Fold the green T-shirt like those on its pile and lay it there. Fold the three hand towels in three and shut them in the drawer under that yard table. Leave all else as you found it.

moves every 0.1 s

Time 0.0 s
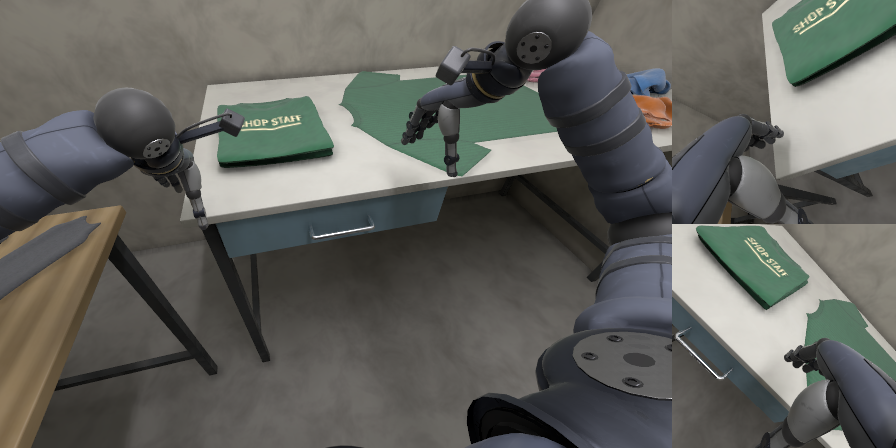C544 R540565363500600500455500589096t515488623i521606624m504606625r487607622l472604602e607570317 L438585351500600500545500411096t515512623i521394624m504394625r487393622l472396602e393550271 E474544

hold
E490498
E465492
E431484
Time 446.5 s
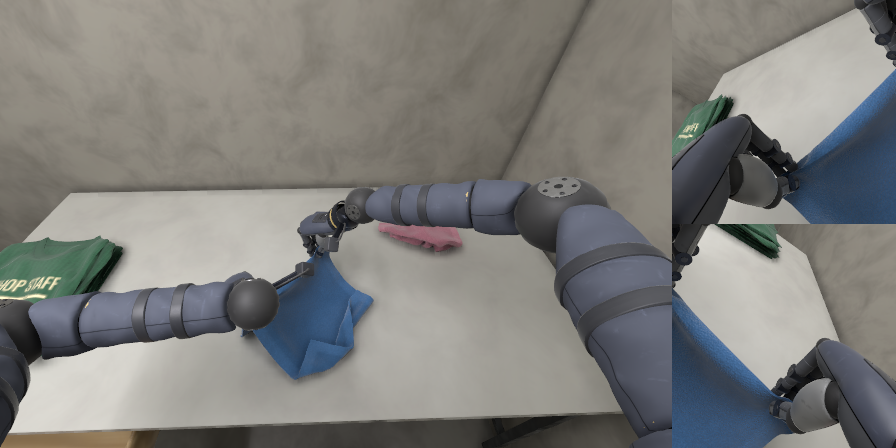C545 R487641368495600503410495544001t514533625i520549625m501550626r487547622l473549609e571560317 L456640330496600505561506421002t516466625i522449626m503448626r487453621l472452609e395589290 E500545

R514471498500508501500 L501473506500508501500e494485504
R515472497500508501500 L501473506501508500500e495483504
R515472497501508500500 L501473506501508500500e493485502
R515472497501509500500e514471493 L502472506501509501500e496485503
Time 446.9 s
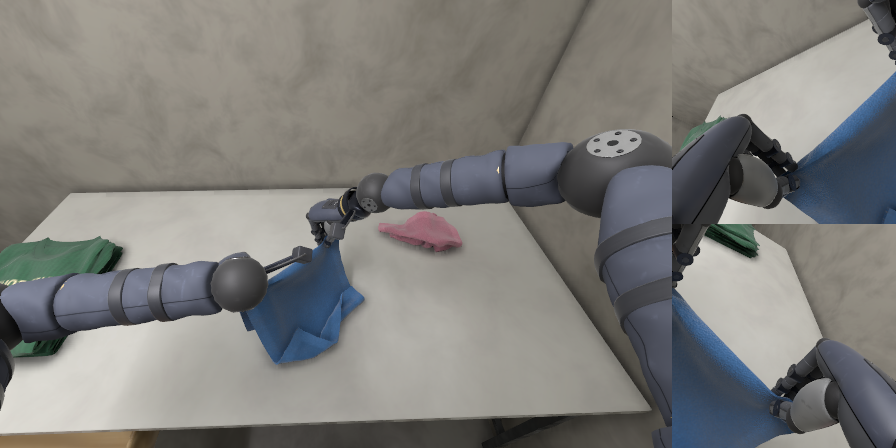C545 R492629366494600504417493555001t514534625i520549625m501550626r487547622l473549609e576544316 L457628333496600506551507414002t516466625i522449626m503448626r487453621l472452609e392583291 E500545

R516472496500509501500i498482491e519480492 L503473506501509501500
R517473496500509501500e519481491 L505474506501510500500
R518473496501509500500 L507474507500510500500
R518474494501509500500i497482491 L507475507500509500500
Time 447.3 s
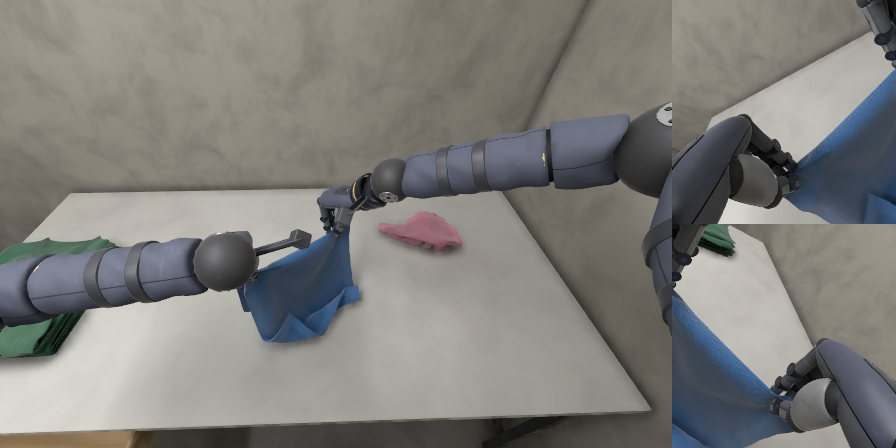C545 R499617365493600506425491565000t515535625i522550626m501550626r487547622l473549609e584535312 L459616335497600508537509408002t517465625i522448626m503448627r487453621l472452609e390576293 E500545

R518474493500509500500 L507475507501509500500m502511494
R518475493500509500500 L508475506501510501500
R519475493501509500500 L509475507501510501500
R519476492501510500500e516484486 L510477507501510500500
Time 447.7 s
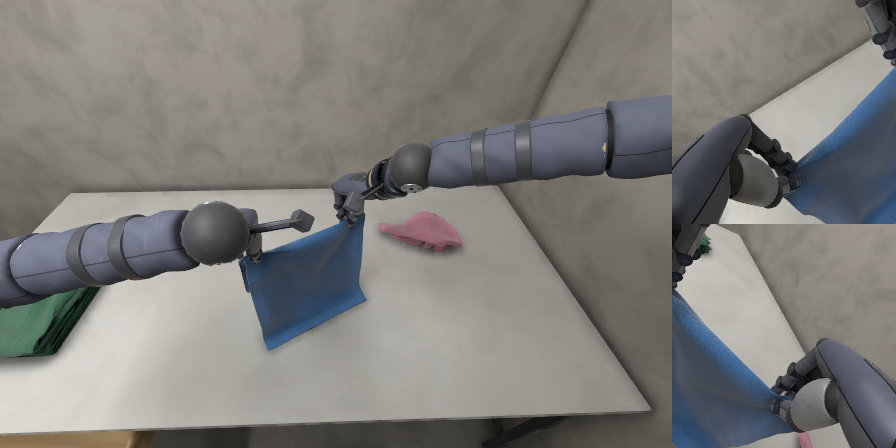C545 R506606361493600507434490575000t515535625i521551626m501550626r487547622l473549609e592529307 L463605339497599510523510403002t517465625i522448626m506448627r487453621l472452609e391571295 E500545

R519477491501511500500 L510477507501511500500
R519477490501512500500 L510478507501513500500
R520478488501513500500 L512479507501513500500e500486503
R520480487500514500500 L513479507501513500500
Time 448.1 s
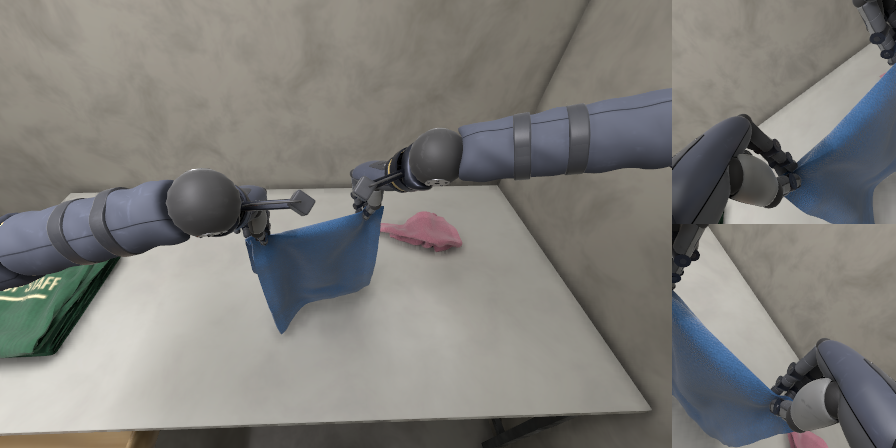C545 R515596357494599510449488585000t514535625i521550626m501550627r487547622l473549609e600523300 L468595342499599512505512401002t518465625i522448626m506448627r487453621l472452609e391566296 E500545

R520480486500514500500 L514480507501513500500
R520481485501513500500 L514482508501513499500
R518484485501512500500 L514484507501512499500
R515486486501510500500 L512486506501510500500
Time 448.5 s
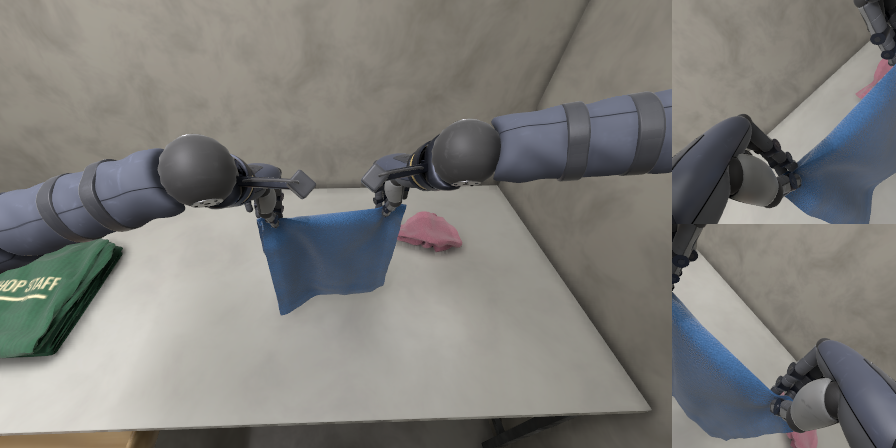C545 R523588351495599512467487593000t514535625i521550626m501551627r487547622l473549609e606519294 L474587344502599513486513402002t518465625i522448626m506448627r487453621l472452609e392562298 E500545

R512489489500508500500e506491489 L510489505501508500500
R509493492500505500500 L507492504501506499500
R505497496500503500500t505533485
L500499501500501500500
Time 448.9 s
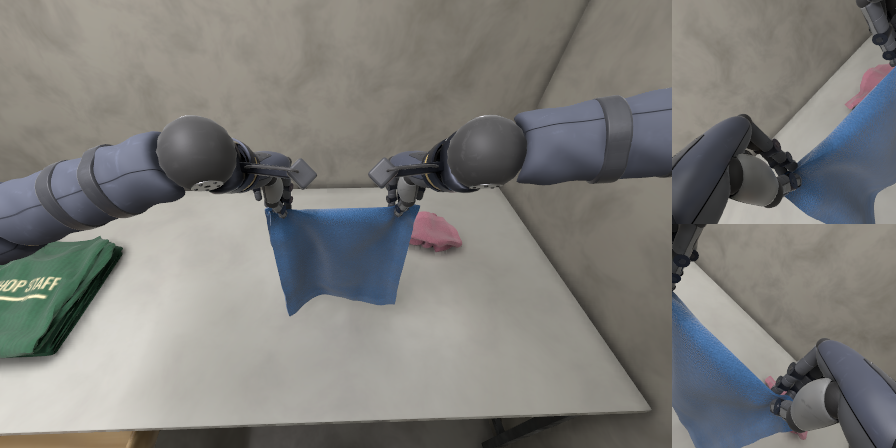C545 R527584347496599514475486596000t514535625i521550626m501551627r487547622l473549609e608517290 L477584346503599514477514404002t519465625i522448626m506448627r487453621l472452609e393561299 E500545

hold
hold
hold
hold
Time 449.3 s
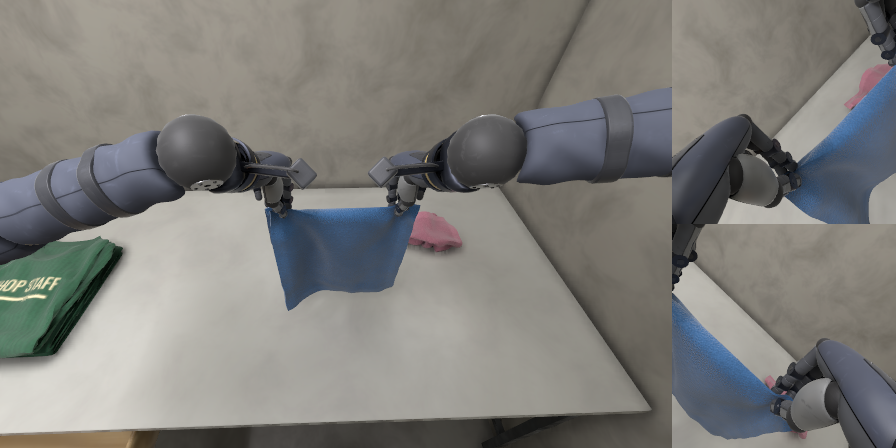C545 R527584347496599513476486596000t514536625i521550626m501551627r487547622l473549609e608517290 L477584346503599514477514404002t519465625i522448626m506448627r487453621l472452609e393561299 E500545

hold
hold
hold
hold
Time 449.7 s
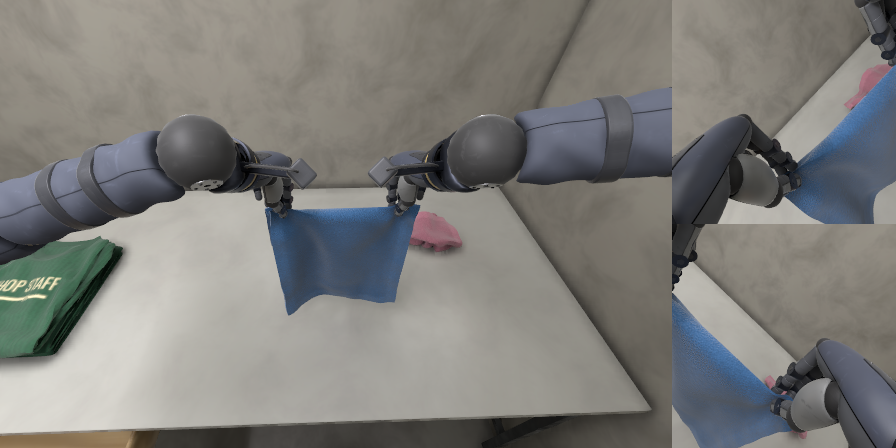C545 R527584347496599513476486596000t514536625i521550626m501551627r487547622l473549609e608517290 L477584346503599514477514404002t519465625i522448626m506448627r487453621l472452609e393561299 E500545

hold
hold
hold
hold
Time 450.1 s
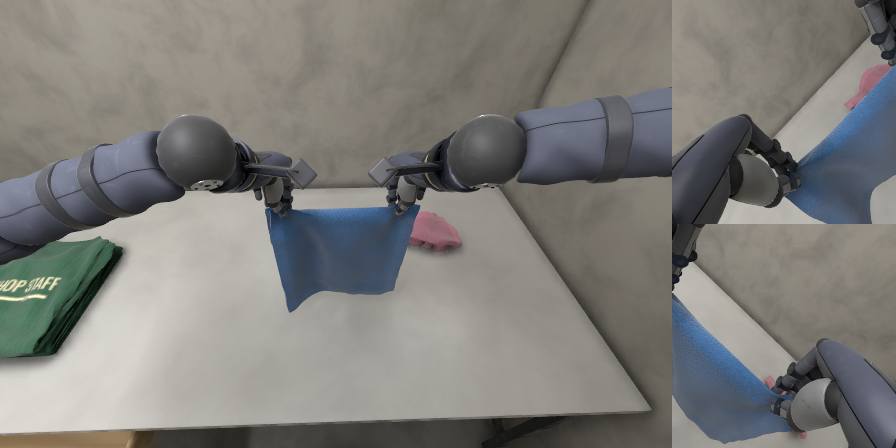C545 R527584347496599513476486596000t514536625i521550626m501551627r487547622l473549609e608517290 L477584346503599514477514404002t519465625i522448626m506448627r487453621l472452609e393561299 E500545

hold
hold
hold
hold
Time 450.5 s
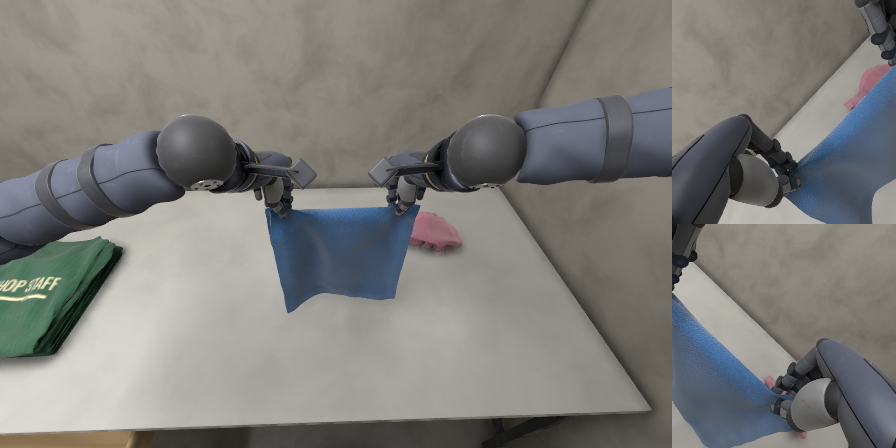C545 R527584347496599513476486596000t514536625i521550626m501551627r487547622l473549609e608517290 L477584346503599514477514404002t519465625i522448626m506448627r487453621l472452609e393561299 E500545

hold
hold
hold
hold
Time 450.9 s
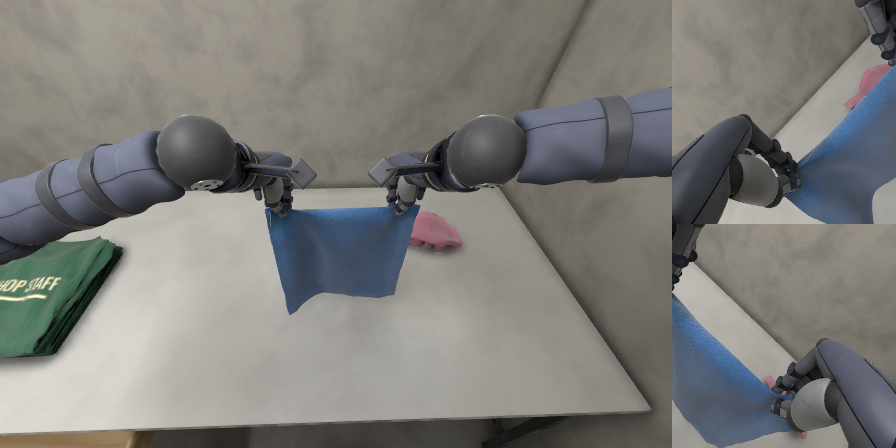C545 R527584347496599513476486596000t514536625i521550626m501551627r487547622l473549609e608517290 L477584346503599514477514404002t519465625i522448626m506448627r487453621l472452609e393561299 E500545

hold
hold
hold
hold
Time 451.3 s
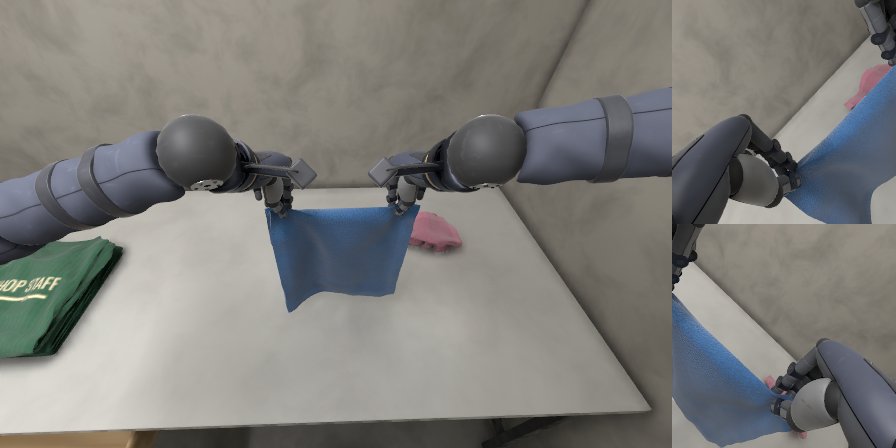C545 R527584347496599513476486596000t514536625i521550626m501551627r487547622l473549609e608517290 L477584346503599514477514404002t519465625i522448626m506448627r487453621l472452609e393561299 E500545

hold
hold
hold
B500500501
